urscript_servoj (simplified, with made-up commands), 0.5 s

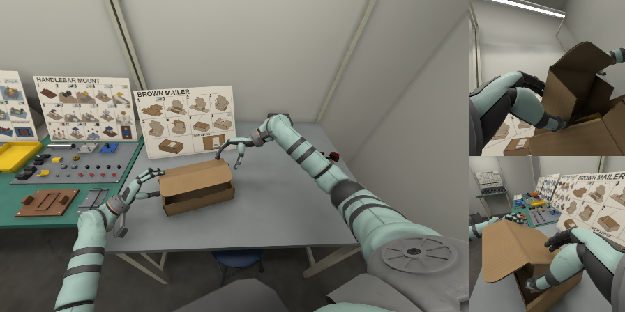R joints 36 43 -15 87 125 -87 30, 495 -171 962, -42 64 -64, 84 55 0, 65, tips 12 1 105, 18 78 105, 3 78 106. L joints 25 9 -1 74 135 -73 -59, 518 56 913, 19 -92 -35, -36 27 -89, 58, tips 15 -6 105, 18 -77 105, 4 -76 105. Torso joints 263. Base. Head -22 40. Camera 124 -32 1392, 64 -29 -71, -37 -93 4
right: servoj([0.6363, 0.7566, -0.2590, 1.5225, 2.1816, -1.5203, 0.5201])
right: rq_move(49)
right: set_thumb([0.012, 0.001, 0.105])
right: set_index([0.018, 0.078, 0.105])
right: set_middle([0.003, 0.078, 0.106])
left: servoj([0.4400, 0.1486, -0.0181, 1.2859, 2.3642, -1.2809, -1.0243])
left: rq_move(73)
left: set_thumb([0.015, -0.006, 0.105])
left: set_index([0.018, -0.077, 0.105])
left: set_middle([0.004, -0.076, 0.105])
set_torso([0.263])
set_base([0.000, 0.000, 0.0000])
set_head([-0.3843, 0.6971])

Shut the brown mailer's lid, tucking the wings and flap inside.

right: servoj([0.7369, 0.8677, -0.4216, 1.6304, 2.0910, -1.4816, 0.9921])
right: rq_move(13)
right: set_thumb([0.012, -0.005, 0.105])
right: set_index([0.018, 0.084, 0.105])
right: set_middle([0.003, 0.083, 0.106])
left: servoj([0.4425, 0.1416, -0.0159, 1.2710, 2.3672, -1.2870, -1.0378])
left: rq_move(93)
left: set_thumb([0.013, -0.012, 0.105])
left: set_index([0.017, -0.072, 0.106])
left: set_middle([0.004, -0.072, 0.105])
set_base([0.000, 0.000, -0.0002])
